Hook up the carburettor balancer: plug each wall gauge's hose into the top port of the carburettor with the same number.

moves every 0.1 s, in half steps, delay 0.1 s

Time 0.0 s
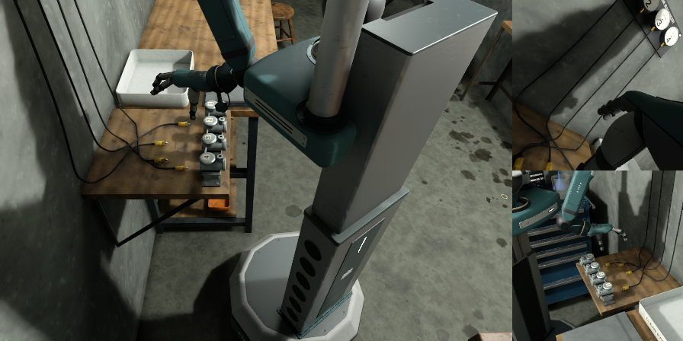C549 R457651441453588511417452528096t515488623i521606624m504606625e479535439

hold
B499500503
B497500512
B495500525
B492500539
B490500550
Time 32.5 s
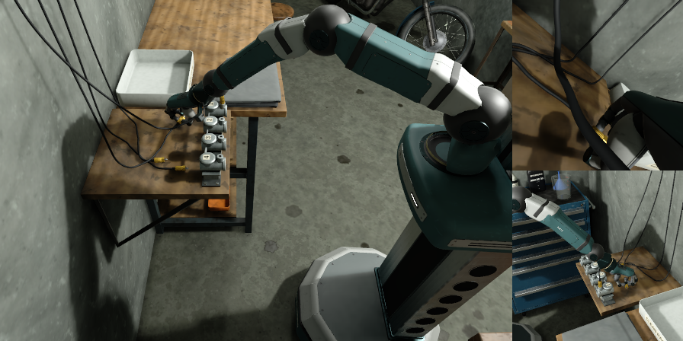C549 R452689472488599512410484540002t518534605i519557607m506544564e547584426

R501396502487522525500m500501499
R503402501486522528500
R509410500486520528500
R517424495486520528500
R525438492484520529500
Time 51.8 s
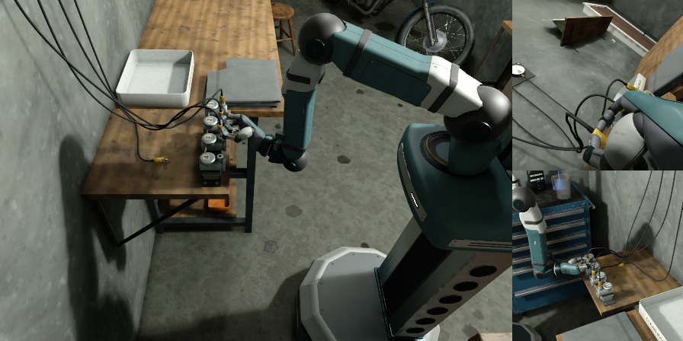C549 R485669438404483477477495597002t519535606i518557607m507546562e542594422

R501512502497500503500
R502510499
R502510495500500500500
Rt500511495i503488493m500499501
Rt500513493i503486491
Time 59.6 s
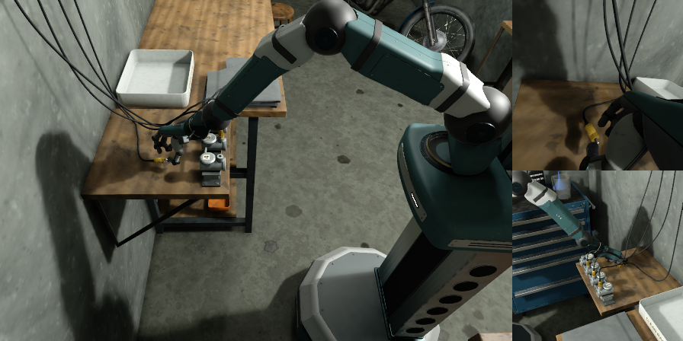C549 R445693429468591474426493567017t517524607i517570608m507544574e542582410

R477516508
R491526504
R496524502
R498516501t501505500i500495500
R500510500
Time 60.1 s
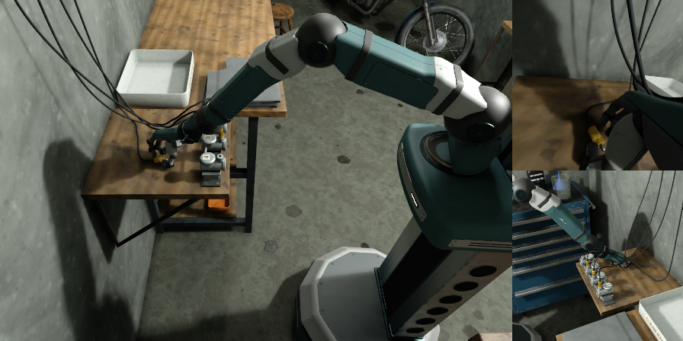C549 R442697430468591474426493567016t517525607i517569608m507544574e540588410

R502508499i501495500
Ri500495500
R500504500501498497500i501495500
R498502501503496497500t500501500i501495500
R498502501503496497500t499499500i500499500
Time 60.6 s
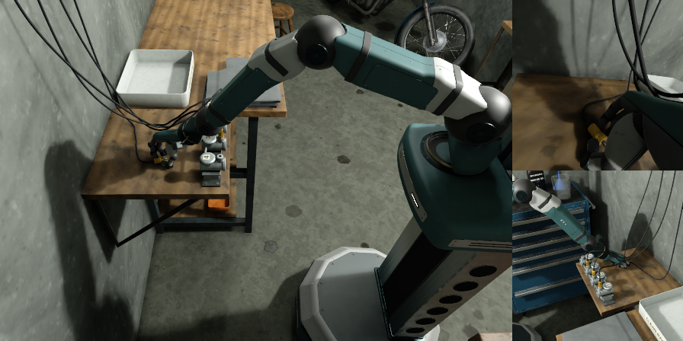C549 R442698430469592475426493566008t518529606i518561608m507544574e539589410

R500502500503496497500t499502499i500498498m500500499
R501502502505496496500t500505498i501495497m500500497
R500502500510488493500t500507497i501493496
R498502501515480489500m500500497
R497502499519476488500t500504499i500496499m500500497
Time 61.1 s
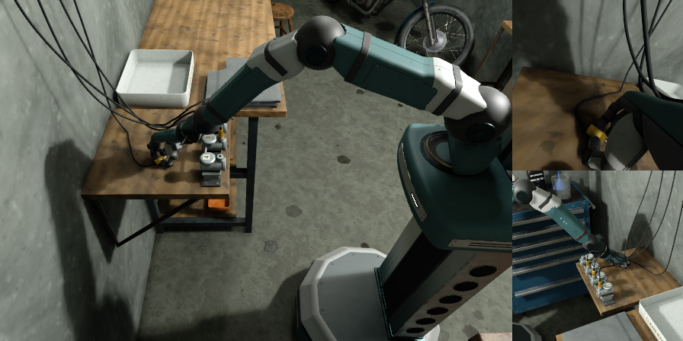C549 R442699430477595479420493559003t518533604i519558606m507544571e539589410

R497500499519476488500t500504500i500497500m500500497
R499500498519476489500t500501501i500498501m500500497
R499502498520474491500t500501500m500500497
R499502498521474493500m500500497
R499502498521474493500t500502499i501496498m500500497
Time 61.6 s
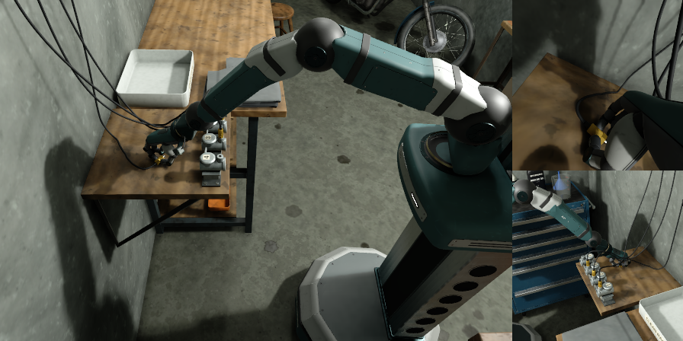C549 R442699431488599494408492538002t518534605i518559608m507544567e539590410

R499502498522474495500i501495497m500500497
R499502498522474495500t500503499i501494497m500501498
R499502498523474497500t500504498i501493497m500501498
R499502498521476498500t500505498
R500502500513486499500t500504498
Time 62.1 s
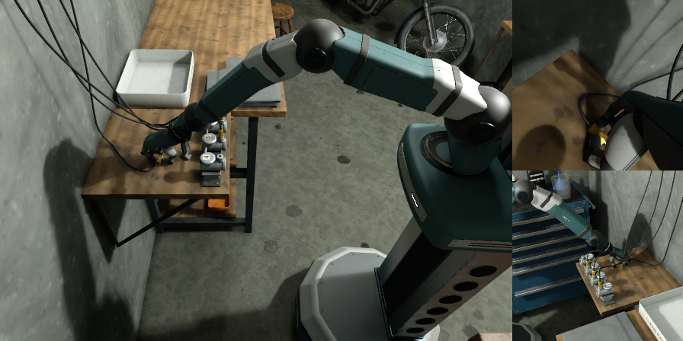C549 R442699431492599511401490514002t519535605i518558607m507545563e539590409

Rt500505498
R500502500
hold
hold
R504490498497504503500t501507497i502491495
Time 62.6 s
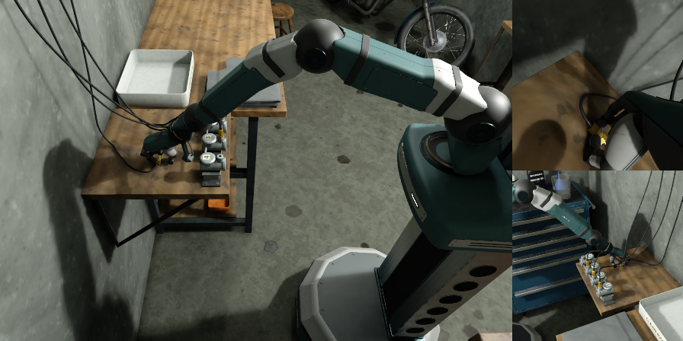C549 R442699431491599513401490511002t518535605i518558607m507545563e539590409

R509472496494508507500t501514493i503484491m500500501
R518440490491514515500t502517490i504482488
R524414485485518522500t501513493i502486492m500501499
R527404482482522523500t502512495i502488494m500501498
R530406483479522522500
